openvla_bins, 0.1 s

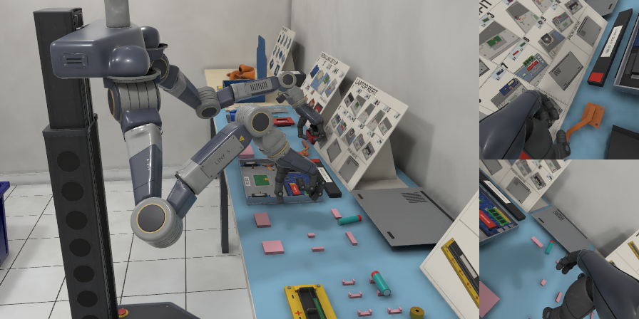R 138 89 1175, 1 93 36, 96 -11 25, 68, tips 15 5 124, 24 89 125, 6 88 125, -10 40 66, -22 39 59. L 260 -66 1786, 0 94 35, -87 -17 46, 10, tips 18 -29 107, 17 -65 108, 6 -44 74, -10 -40 66, -22 -39 59. Base. Camera 620, 0 -93 -36

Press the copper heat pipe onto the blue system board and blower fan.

128 128 128 128 128 128 182 128 128 128 128 128 128 128 128 128 128 128 128 128 128 128 128 128 128 128 128 128 27 128 128 128 128 128 128 128 128 128 128 128 128 128 128 128 128 128 128
